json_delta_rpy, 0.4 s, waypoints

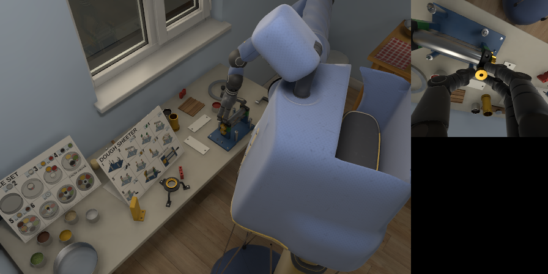R 403 -545 159, 14 3 -99, 6 100 4, 16, tips 0 -19 177, 15 19 178, -15 19 179. Base. Camera 46 692 1523, 23 -60 -77, -94 -35 0

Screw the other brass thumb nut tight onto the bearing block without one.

{"arm": {"position": {"x": -2.1, "y": 1.5, "z": -0.7}, "rotation": {"roll": 0.1, "pitch": 0.1, "yaw": -37.7}, "grip": 0.08, "thumb": {"thumb_x": 0.0, "thumb_y": 1.0, "thumb_z": -0.8}, "index": {"index_x": 0.0, "index_y": -0.2, "index_z": 0.0}, "middle": {"middle_x": 0.0, "middle_y": -4.7, "middle_z": -1.9}}, "base": {"forward": 0.1, "left": 0.0, "turn_left": 0.0}}
